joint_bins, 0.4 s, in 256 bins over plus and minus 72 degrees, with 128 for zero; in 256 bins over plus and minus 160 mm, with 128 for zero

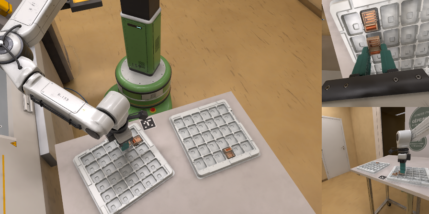R joints 7 75 -104 89 -105 76 -63, 685 312 52, 0 0 -100, 52 85 0, 25. Torso joints 568. Camera 1007 598 856, -53 -23 -82, -40 91 1

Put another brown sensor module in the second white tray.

128 128 128 127 128 127 127 0 128
